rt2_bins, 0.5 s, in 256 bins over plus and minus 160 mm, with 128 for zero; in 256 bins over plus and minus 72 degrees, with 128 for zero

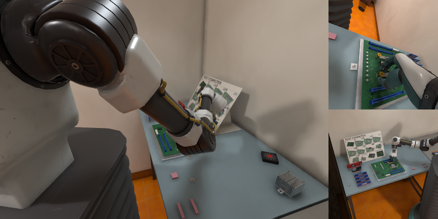R 470 -320 55, 1 4 -100, 10 99 4, 20, tips 15 29 124, 24 64 125, 6 65 125, -10 40 66, -21 39 60. Base. Camera -192 -312 510, 90 16 -41, 15 -99 -6

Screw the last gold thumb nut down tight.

0 127 128 128 128 128 128 205 128 129 128 128 127 128 128 126 128 128 128 128 128 128 128 128 128 128
